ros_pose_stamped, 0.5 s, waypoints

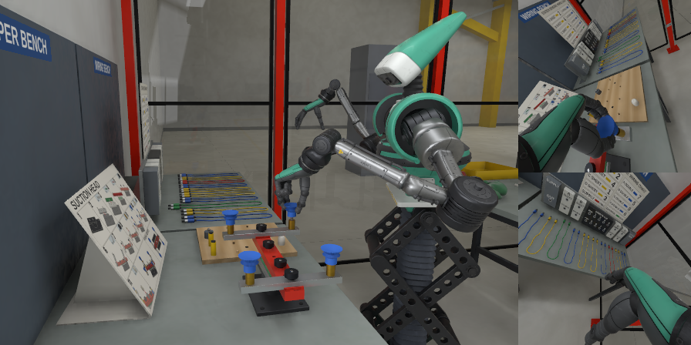R 377 -481 304, 0 0 -100, 100 0 0, 96, tips 15 -12 123, 21 106 124, 4 106 125, -13 107 122, -28 104 102. L 375 338 158, 7 0 -100, -80 60 -5, 27, tips 16 -26 124, 24 -69 125, 7 -67 125, -10 -43 56, -22 -42 51. Base. Camera 279 1348 463, 18 -96 -20, -98 -18 1
right_pose: {position: {x: 0.3766, y: -0.4806, z: 0.3038}, orientation: {x: 0.706, y: 0.709, z: -0.001, w: 0.003}}
right_gripper: {position: 0.0960}
right_thumb: {thumb_x: 0.0150, thumb_y: -0.0120, thumb_z: 0.1231}
right_index: {index_x: 0.0211, index_y: 0.1057, index_z: 0.1242}
right_middle: {middle_x: 0.0040, middle_y: 0.1063, middle_z: 0.1253}
right_ring: {ring_x: -0.0125, ring_y: 0.1067, ring_z: 0.1216}
right_little: {little_x: -0.0281, little_y: 0.1044, little_z: 0.1022}
left_pose: {position: {x: 0.3751, y: 0.3384, z: 0.1584}, orientation: {x: -0.446, y: 0.894, z: -0.015, w: 0.032}}
left_gripper: {position: 0.0267}
left_thumb: {thumb_x: 0.0164, thumb_y: -0.0262, thumb_z: 0.1238}
left_index: {index_x: 0.0238, index_y: -0.0689, index_z: 0.1252}
left_middle: {middle_x: 0.0066, middle_y: -0.0669, middle_z: 0.1246}
left_ring: {ring_x: -0.0102, ring_y: -0.0429, ring_z: 0.0560}
left_little: {little_x: -0.0218, little_y: -0.0416, little_z: 0.0510}
base: {forward: 0.0000, left: 0.0000, turn_left: 0.000}

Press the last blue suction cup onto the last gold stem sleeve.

right_pose: {position: {x: 0.3766, y: -0.4806, z: 0.3039}, orientation: {x: 0.706, y: 0.709, z: -0.001, w: 0.003}}
right_thumb: {thumb_x: 0.0149, thumb_y: -0.0120, thumb_z: 0.1231}
left_pose: {position: {x: 0.3751, y: 0.3384, z: 0.1510}, orientation: {x: -0.446, y: 0.894, z: -0.018, w: 0.030}}
left_gripper: {position: 0.0122}
left_thumb: {thumb_x: 0.0183, thumb_y: -0.0443, thumb_z: 0.1187}
left_index: {index_x: 0.0226, index_y: -0.0580, index_z: 0.1224}
left_middle: {middle_x: 0.0059, middle_y: -0.0595, middle_z: 0.1216}
left_ring: {ring_x: -0.0103, ring_y: -0.0432, ring_z: 0.0559}
left_little: {little_x: -0.0214, little_y: -0.0416, little_z: 0.0509}
base: {forward: -0.0002, left: 0.0001, turn_left: 0.000}
